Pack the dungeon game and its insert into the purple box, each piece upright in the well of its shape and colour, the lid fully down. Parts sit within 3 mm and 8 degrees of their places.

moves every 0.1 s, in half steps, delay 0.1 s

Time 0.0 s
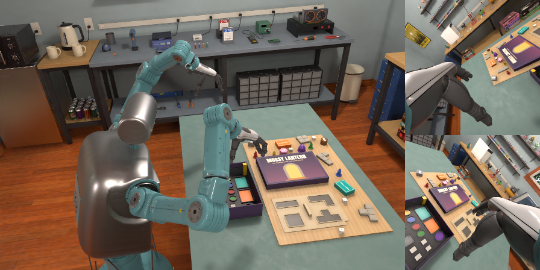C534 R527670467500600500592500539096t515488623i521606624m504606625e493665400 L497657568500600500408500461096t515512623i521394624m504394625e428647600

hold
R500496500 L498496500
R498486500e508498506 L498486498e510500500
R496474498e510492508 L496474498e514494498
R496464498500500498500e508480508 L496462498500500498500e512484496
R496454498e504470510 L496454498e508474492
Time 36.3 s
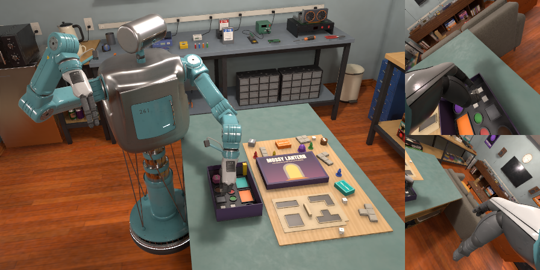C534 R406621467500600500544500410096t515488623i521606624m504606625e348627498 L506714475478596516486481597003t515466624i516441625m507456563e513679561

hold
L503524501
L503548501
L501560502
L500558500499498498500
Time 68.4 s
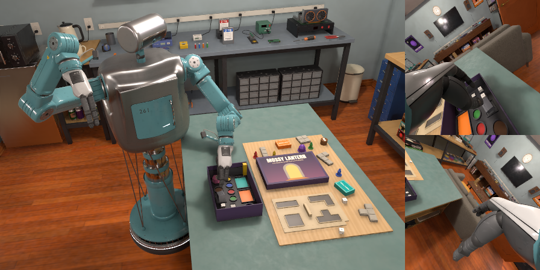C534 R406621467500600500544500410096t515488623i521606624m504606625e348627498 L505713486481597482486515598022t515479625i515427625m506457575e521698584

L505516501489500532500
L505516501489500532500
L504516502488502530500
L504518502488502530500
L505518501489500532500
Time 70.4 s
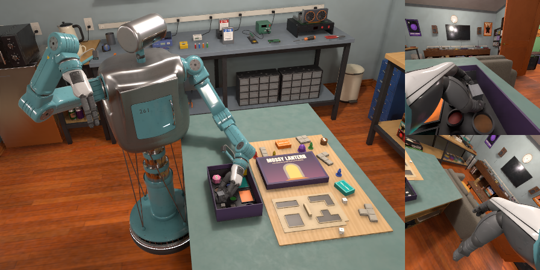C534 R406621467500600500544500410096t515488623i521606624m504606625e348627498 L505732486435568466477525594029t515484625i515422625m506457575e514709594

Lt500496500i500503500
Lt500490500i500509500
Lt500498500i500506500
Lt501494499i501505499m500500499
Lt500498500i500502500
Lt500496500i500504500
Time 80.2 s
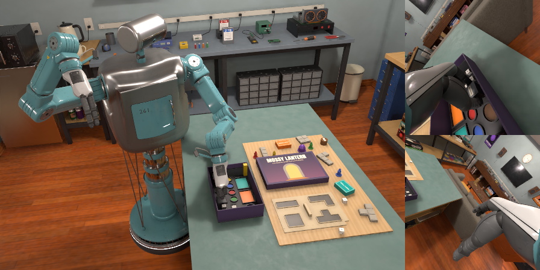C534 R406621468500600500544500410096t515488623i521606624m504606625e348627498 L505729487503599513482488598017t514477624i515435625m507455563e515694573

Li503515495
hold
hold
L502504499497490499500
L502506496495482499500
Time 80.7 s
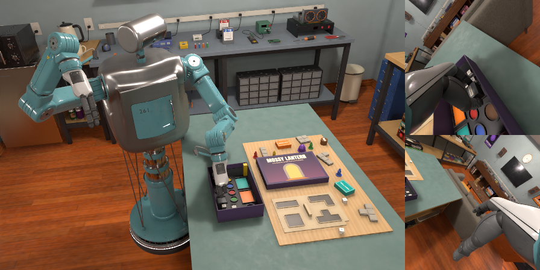C534 R406621468500600500544500410096t515488623i521606624m504606625e348627498 L505728487503599513482488598017t514477624i516436625m507455563e515694573

L502508496492474498500
L501510495489470497500
L501510495489468497500
L501510495489468497500t500486497
L501510497490470499500
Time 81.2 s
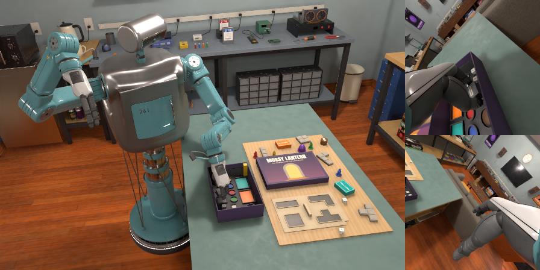C534 R406621468500600500544500410096t515488623i521606624m504606625e348627498 L506730485503600506460495592017t514477624i516436625m507455563e512697574

L500508500492476498500e491506501
L502508499495484499500
L503508498497490499500
L500510500
L500510500
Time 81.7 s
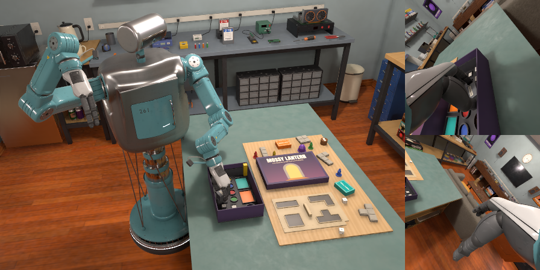C534 R406621468500600500544500410096t515488623i521606624m504606625e348627498 L506732485503600501443501582017t513477624i516436625m507455563e509699574

L500508500
hold
hold
Lt501490498i501510497
Lt500496499i500503499
Lt500501500i500499500
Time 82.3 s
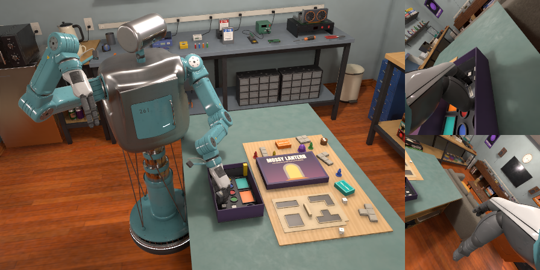C534 R406621468500600500544500410096t515488623i521606624m504606625e348627498 L506733485503600500443502582018t513478624i516437624m507455563e509699574

Li500498500
Lt500501500i500497500
Lt500501500i500497501
Lt501504500i500491501m500501502
Lt502504500i500488501m500501505
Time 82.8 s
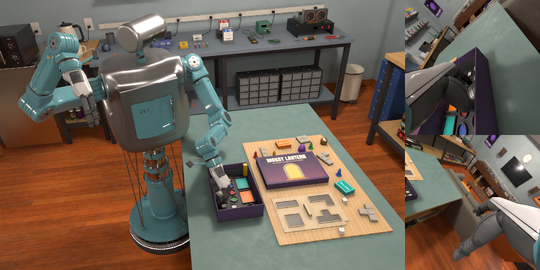C534 R406621468500600500544500410096t515488623i521606624m504606625e348627498 L506733485503600500443502582021t512481624i516435624m507455563e509699575

Lt502502500i499486501m500500506
Lt501499500m499500506
Lt501498500i499499500m499500505
Li500502500m500501505
Li500503500
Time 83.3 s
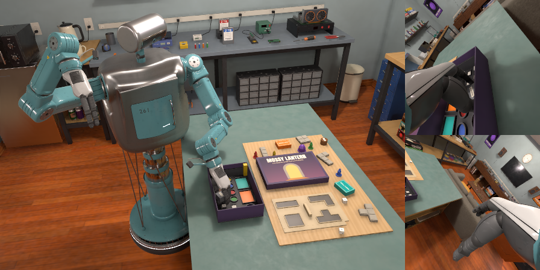C534 R406621468500600500544500410096t515488623i521606624m504606625e348627498 L506734485503600501443501582029t515483624i515422625m506456571e509699575

hold
L500498500
L500492500
L500486500
L500484500
L500486500
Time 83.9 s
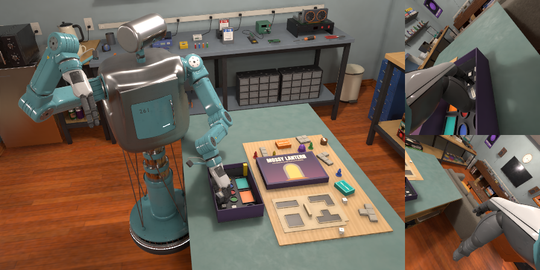C534 R406621468500600500544500410096t515488623i521606624m504606625e348627498 L506732485503600501443501582027t515482624i515424625m507456574e509699574

L500492500
L500496500
hold
hold
hold
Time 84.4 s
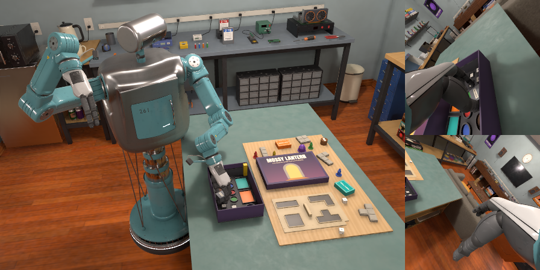C534 R406621468500600500544500410096t515488623i521606624m504606625e348627498 L506730485503600501443501582027t515482624i515424625m507456574e509698574

L498504504499504503500
L496508505499508505500t500498500i500502500
L496506505499506505500t500492500i500508500
Lt500499500i500501500
Lt500494499i500506499m500500499
Lt500497500i500504500m500500501
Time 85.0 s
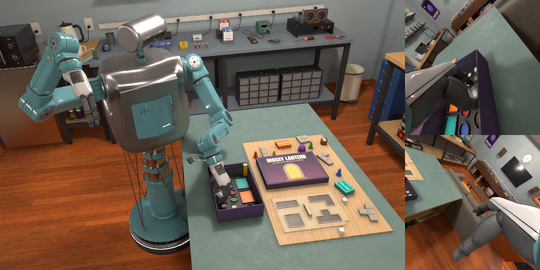C534 R406621468500600500544500410096t515488623i521606624m504606625e348627498 L505731485500600500446500584020t515478624i515429625m507456574e510699576

Lt500496500
Lt500499500i500500501m500500501
Lt501494499i501506499m500500498
Lt501488497i502512496m500500497
Lt501486497i502514496m500500497
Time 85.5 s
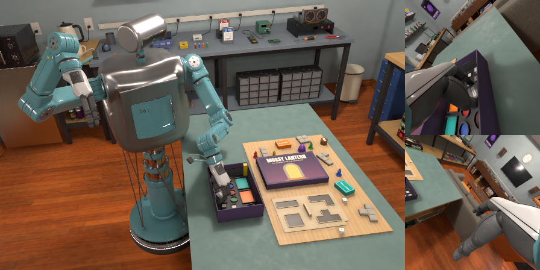C534 R406621468500600500544500410096t515488623i521606624m504606625e348627498 L505731485500600500446500584016t515475624i516432625m507456573e510699575

Lt501484496i502515496m500500497
Li501514496m500500497
Lm500500497
Lm500500497
hold
Lm500500497
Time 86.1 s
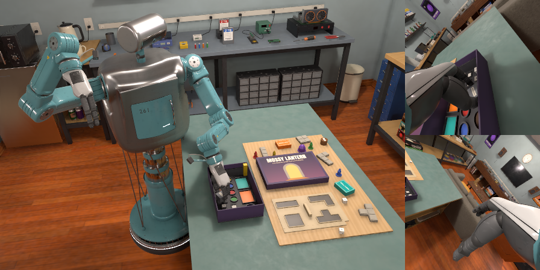C534 R406621468500600500544500410096t515488623i521606624m504606625e348627498 L505731485500600500446500584015t515474624i515433625m507456567e510699575

L500496500500502500500
L500488500499504498500m500500497
L500484500497510495500
L498488501496520493500
L498492501496528489500m500499499
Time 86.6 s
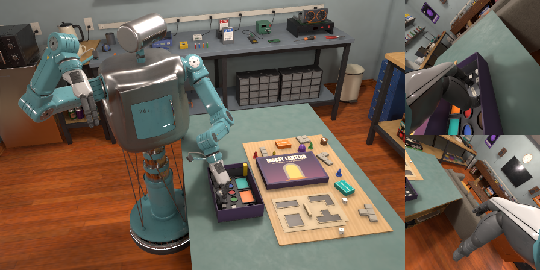C534 R406621467500600500544500410096t515488623i521606624m504606625e348627498 L505729485503600498451503587015t515474624i515433625m507456564e511699576

L500492500495530487500
L500490500493532488500
L498492501493532488500
L498494501496530489500
L498494501497524490500
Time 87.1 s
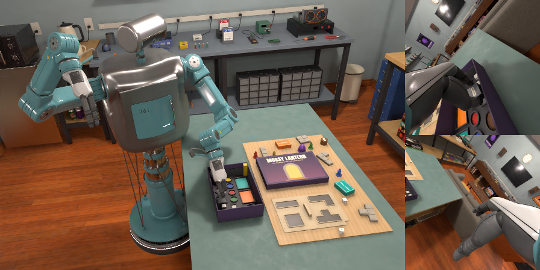C534 R406621468500600500544500410096t515488623i521606624m504606625e348627498 L505727485513599491477512597015t515474624i515433625m507455563e516699580

L500494500497516495500
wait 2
L500500500500500500500
hold
L501502502
L503514501
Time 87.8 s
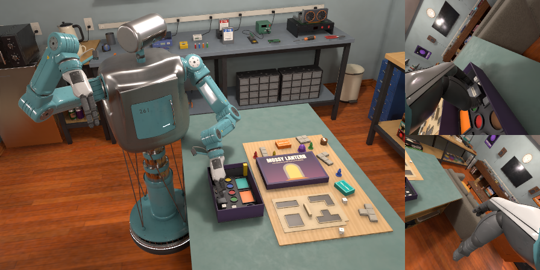C534 R406621467500600500544500410096t515488623i521606624m504606625e348627498 L505726485515598488487514598015t515474624i515433625m507455563e519698582

L503526501
L500526500
L500518500
L497508502
L495504503501500502500
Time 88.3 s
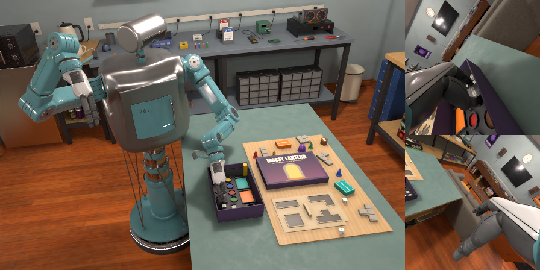C534 R406621467500600500544500410096t515488623i521606624m504606625e348627498 L505731485515598488487514598015t515474624i515433625m507455563e518700583

L498504501508500509500
L505510497512500516500
L508510493517500520500t500486496i503515496
L506508494516500519500
L502502496510500513500
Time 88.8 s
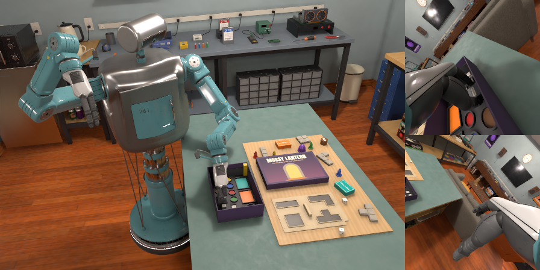C534 R406621468500600500544500410096t515488623i521606624m504606625e348627498 L505733485503600498486503599015t515474624i516432625m507455563e518698581

hold
hold
L500500500t501489498i501512497
Lt500496499i500504499
Lt500501500i500499500
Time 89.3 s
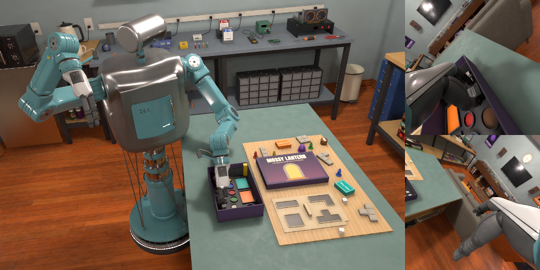C534 R406621467500600500544500410096t515488623i521606624m504606625e348627498 L505733485500600500486500599015t514474624i516432625m507455563e518697579

Lt500501500i500499500
Lt500502500i500498500
Lt500502500i500498500
Lt500502500
Lm500500502
Lt501502500i500499500m500501506
Li500499500
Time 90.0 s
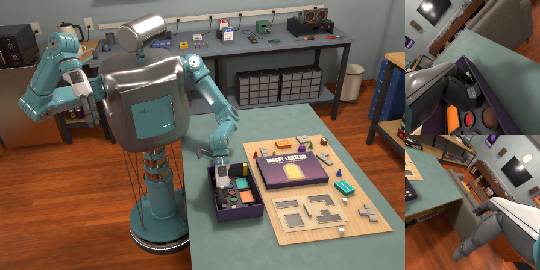C534 R406621468500600500544500410096t515488623i521606624m504606625e348627498 L505733485500600500486500599021t514478624i515429625m507455564e518697579

Li500499500m499500506
L503496501i500499500m499500506
L501490502
L500468500m500500502
L499444498m500500501e515478489
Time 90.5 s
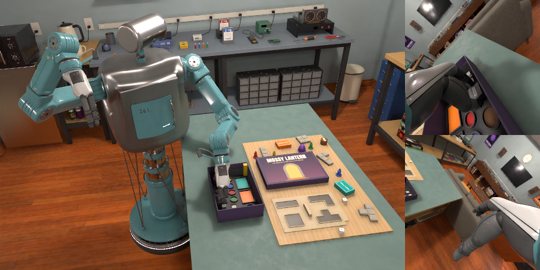C534 R406621468500600500544500410096t515488623i521606624m504606625e348627498 L505732485500600500486500599022t515479624i515427625m506456573e518697579

L499426498
L500422500
L500426500
L500440500
L500468500
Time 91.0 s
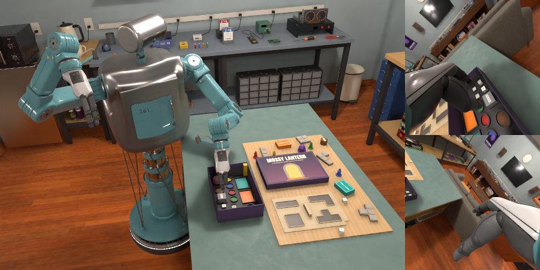C534 R406621468500600500544500410096t515488623i521606624m504606625e348627498 L506713485500600500486500599022t515479624i515427625m506457574e521690575

L500488500
hold
hold
hold
L524502518499490503500t500505500i500496500
L552504537499482505500
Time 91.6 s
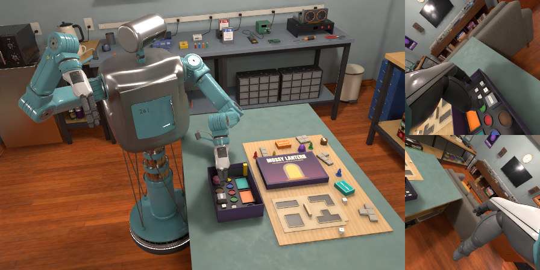C534 R406621468500600500544500410096t515488623i521606624m504606625e348627498 L506710485500600500486500599022t515479624i515427625m506457574e522688574

L575502553497476506500
L585502562497472506500
L588502564500470507500
L588502564500470507500
L588502564498468508500
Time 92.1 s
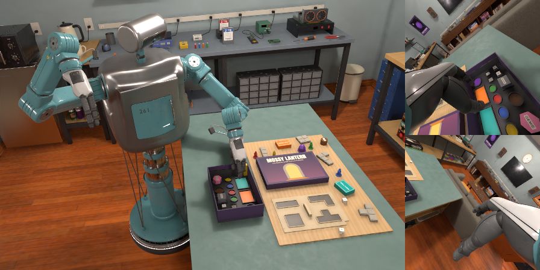C534 R406621468500600500544500410096t515488623i521606624m504606625e348627498 L524711498494600497465501594029t515484624i515423625m506456574e530692588

L589504566498468508500
L588504564497470506500e531494572
L588502564496470505500
L587502565494470506500
L588502567495470507500
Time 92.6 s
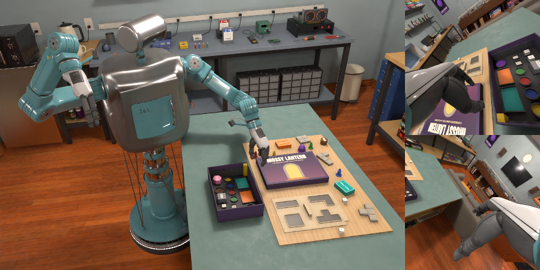C534 R406621468500600500544500410096t515488623i521606624m504606625e348627498 L547711515489599491440501580029t515484624i515423625m506456574e538691607

L588502564497470506500
L588502564496470505500
L588504564493470504500
L588502567493470504500
L588502567493468504500
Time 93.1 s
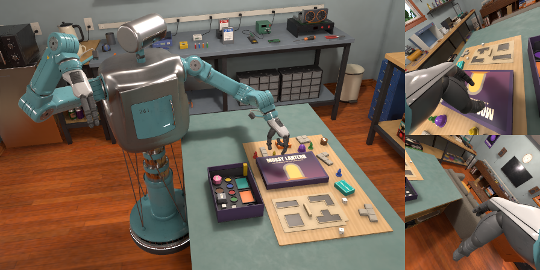C534 R406621467500600500544500410096t515488623i521606624m504606625e348627498 L567712530487598484423500563029t515484624i515423625m506456574e542689623

L587502565495468503500
L587504565495470503500
L587502565493470504500
L587502565492470502500
L588502564494470501500
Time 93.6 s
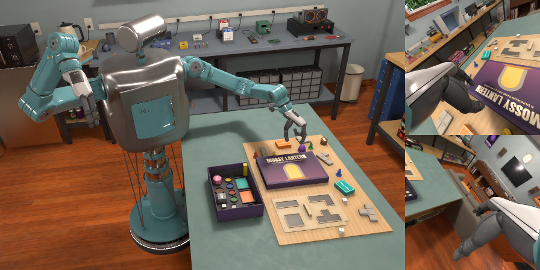C534 R406621467500600500544500410096t515488623i521606624m504606625e348627498 L593712549489596473407500537029t515484624i515423625m506456574e542685634

L586504564494468501500
L584502565493468500500
L585502566493470500500
L586502568493470500500
L584504565493470500500
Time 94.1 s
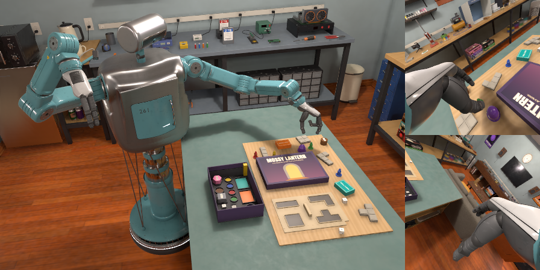C534 R406621468500600500544500410096t515488623i521606624m504606625e348627498 L616713566496594465401500510029t515484624i515423625m506456574e543683637

L578508559493470500500
L556522541495478499500
L531534521
L511528507499496498500
hold
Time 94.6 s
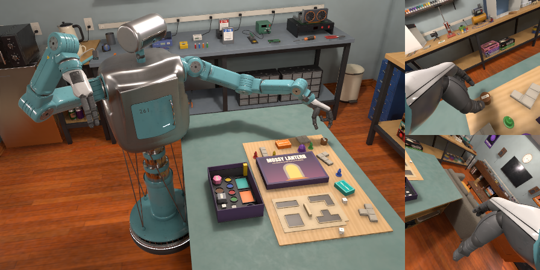C534 R406621468500600500544500410096t515488623i521606624m504606625e348627498 L632717579503591460400499490029t515484624i515423625m506456574e544682634

hold
hold
L504520486
L508538474
L506546471
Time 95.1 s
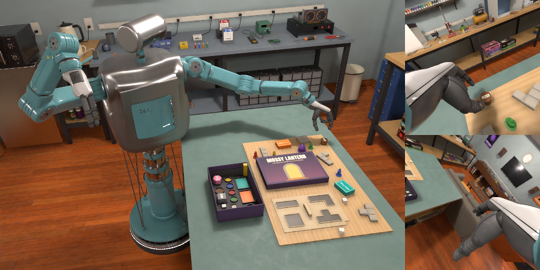C534 R406621468500600500544500410096t515488623i521606624m504606625e348627498 L633719578505591459401500489029t515484624i515423625m506456574e544683633

L506542478502500499500t500497500i499502500
L503542489t500492500i499508500
L502538496t500499500i500501500
L500524500t500494499i501506499m500500499
Lt500498500i500504500m500500501
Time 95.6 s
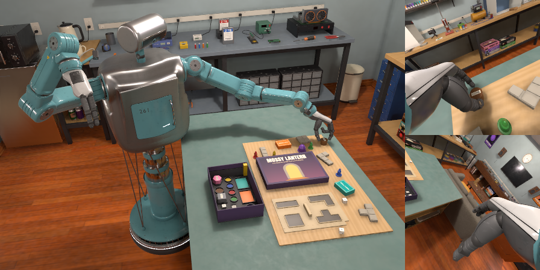C534 R406621468500600500544500410096t515488623i521606624m504606625e348627498 L634731574504591460401500489022t515479624i515427625m506457574e543686625

Lt500497500
Lt500498501i500503501m500500501
Lt500497501i500504500
Lt500500501i500501500
Lt500495499i500506498m500500499
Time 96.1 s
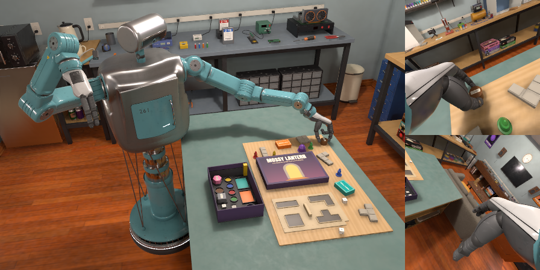C534 R406621468500600500544500410096t515488623i521606624m504606625e348627498 L634732574505591460401500489018t515476625i515431626m506457574e543686625

L500484500t501489497i502512497m500500497
L500456500t501485496i502515496
L496428498m500500497
L490414494t501485496i501515496m500500497e512474525
L475426485500510500500i502515496m500500497
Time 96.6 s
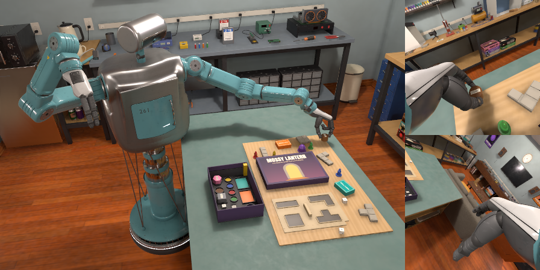C534 R406621468500600500544500410096t515488623i521606624m504606625e348627498 L634723573505591460401500489015t515475624i516433625m506457571e544684627

L454454473497524499500m500500497
L437480463496534500500
L425494458496538500500m500500497
L419500452496540500500
L416502452495540499500t502485496m500500497
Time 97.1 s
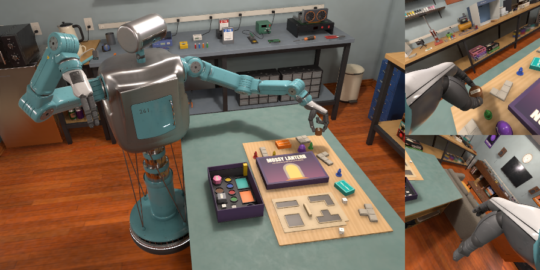C534 R406621468500600500544500410096t515488623i521606624m504606625e348627498 L621712566497591458400501510015t515475624i516433625m506457567e543683635

L416500452495540499500
L416502452496540500500
L418500451496540500500m500499499
L418500451496540500500
L418500451494540501500
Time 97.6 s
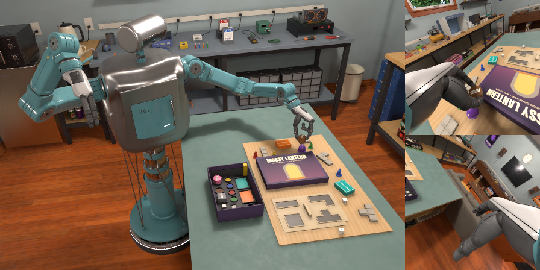C534 R406621468500600500544500410096t515488623i521606624m504606625e348627498 L599712553483589458410504544015t515475624i516433625m506456564e540687639

L418502451495540503500
L418500451495540503500
L418500451495540503500
L419500448495538503500
L419500448497538502500
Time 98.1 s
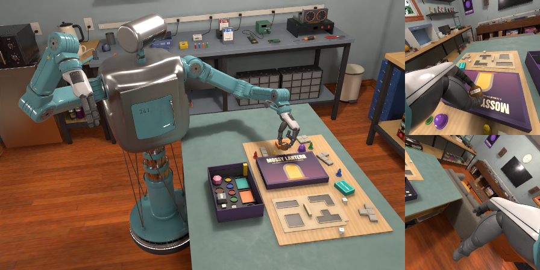C534 R406621468500600500544500410096t515488623i521606624m504606625e348627498 L577712540468587463431505573015t515475624i516433625m506456563e539690635

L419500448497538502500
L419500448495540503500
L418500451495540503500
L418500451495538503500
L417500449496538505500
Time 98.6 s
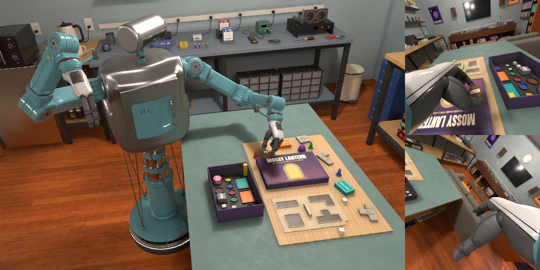C534 R406621468500600500544500410096t515488623i521606624m504606625e348627498 L555713527455586474461507592015t515474624i516433625m506456563e538693625

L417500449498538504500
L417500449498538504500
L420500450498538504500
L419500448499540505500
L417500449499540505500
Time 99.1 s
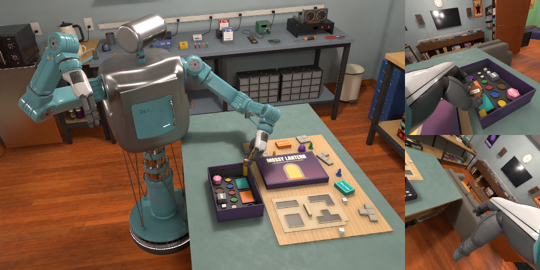C534 R406621468500600500544500410096t515488623i521606624m504606625e348627498 L533713514446583489494509599015t515474624i516433625m506456563e536695608

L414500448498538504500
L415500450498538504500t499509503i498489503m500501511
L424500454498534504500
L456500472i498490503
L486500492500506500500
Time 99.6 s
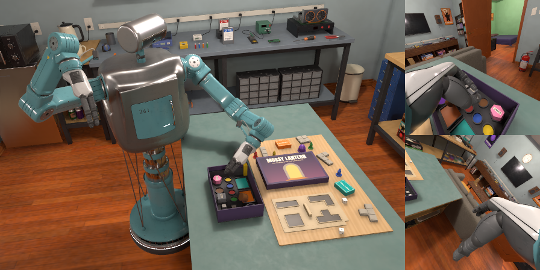C534 R406621468500600500544500410096t515488623i521606624m504606625e348627498 L513713503442581506526511596003t516467623i516439624m506457569e528693587

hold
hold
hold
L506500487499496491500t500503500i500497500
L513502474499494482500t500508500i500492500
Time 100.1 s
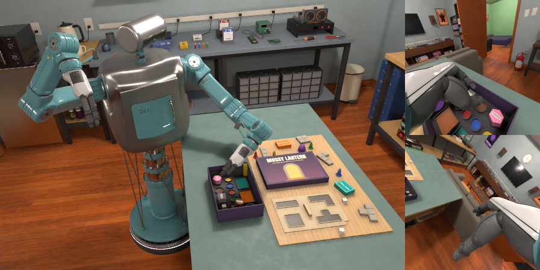C534 R406621467500600500544500410096t515488623i521606624m504606625e348627498 L509713501442581509531511594013t515473624i515433626m506457574e528692585

L517504465498492473500t500510500i500491500
L518504459498490469500
L519504457497488467500
L521504457497488467500
L521506457497488467500
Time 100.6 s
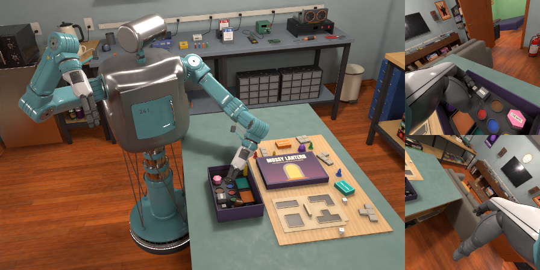C534 R406621468500600500544500410096t515488623i521606624m504606625e348627498 L514714491462592505526506597028t515483624i515424626m506457574e528688580

L522506455499488466500
L520506456499488466500
L519504457498488469500
L517504465497490474500
L512504472497494479500
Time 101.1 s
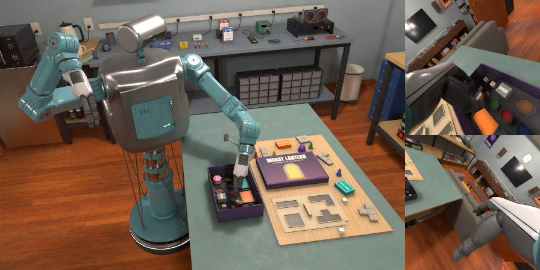C534 R406621467500600500544500410096t515488623i521606624m504606625e348627498 L520716481488599502517501599028t515483624i515424626m506457574e525683572

L508502486499496487500
hold
L500500500
hold
hold
L500504500497500511500
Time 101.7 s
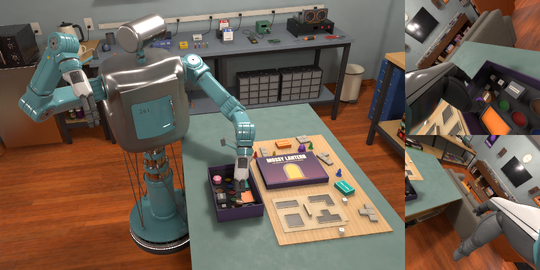C534 R406621468500600500544500410096t515488623i521606624m504606625e348627498 L523716476500600500513500599028t515483624i515424626m506457574e523681570

L502506499494500522500
L504510500494500529500
L502512499492500530500
L499520498494500525500
L499528498496500516500
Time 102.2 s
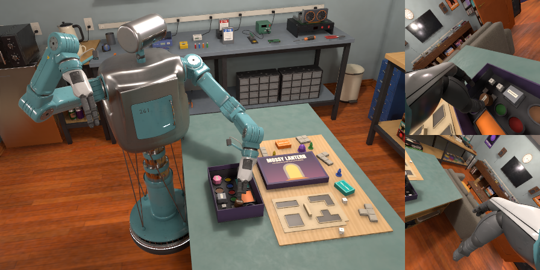C534 R406621468500600500544500410096t515488623i521606624m504606625e348627498 L523718476482598496512507599028t515483624i515424626m506457574e523683571

L500540500
L500550500
L500552500
L500548500
L500530500
